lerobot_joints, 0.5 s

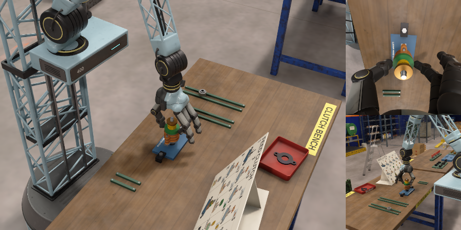R joints -6 29 -8 129 11 22 -18, 561 0 98, 2 1 -100, 99 13 2, 53, tips 0 -39 176, 30 94 176, 0 37 178, -30 95 176. Torso joints 607. Base. Camera 1298 -1072 1256, -43 63 -65, 82 58 1
{"j1.pos": -6.4, "j2.pos": 29.0, "j3.pos": -7.6, "j4.pos": 128.7, "j5.pos": 11.1, "j6.pos": 21.7, "j7.pos": -17.8, "grip.pos": 35, "thumb_x.pos": 0.0, "thumb_y.pos": -39.4, "thumb_z.pos": 175.7, "index_x.pos": 30.3, "index_y.pos": 93.9, "index_z.pos": 176.0, "middle_x.pos": 0.0, "middle_y.pos": 36.7, "middle_z.pos": 178.1, "ring_x.pos": -30.3, "ring_y.pos": 94.6, "ring_z.pos": 176.1, "t1.pos": 607.1, "forward.pos": 0.0, "left.pos": 0.0, "turn_left.pos": 0.0}

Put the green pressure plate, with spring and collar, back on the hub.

{"j1.pos": -7.5, "j2.pos": 25.4, "j3.pos": -8.9, "j4.pos": 128.4, "j5.pos": 9.8, "j6.pos": 25.6, "j7.pos": -16.6, "grip.pos": 39, "thumb_x.pos": 0.0, "thumb_y.pos": -43.0, "thumb_z.pos": 175.7, "index_x.pos": 30.3, "index_y.pos": 95.9, "index_z.pos": 175.0, "middle_x.pos": 0.0, "middle_y.pos": 40.2, "middle_z.pos": 178.1, "ring_x.pos": -30.3, "ring_y.pos": 96.6, "ring_z.pos": 175.1, "t1.pos": 607.1, "forward.pos": -0.1, "left.pos": 0.0, "turn_left.pos": 0.0}
